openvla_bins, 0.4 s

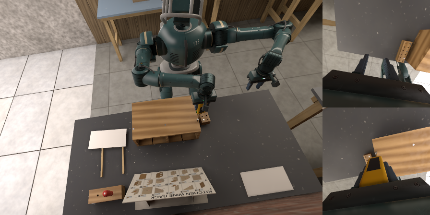R 211 -3 879, 8 49 87, -99 15 0, 42. L 507 -112 915, 8 48 87, -99 14 1, 44. Base. Camera 1105, -8 -48 -87

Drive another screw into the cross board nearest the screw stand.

128 129 130 128 128 128 75 128 128 128 128 128 128 101 128 128 128
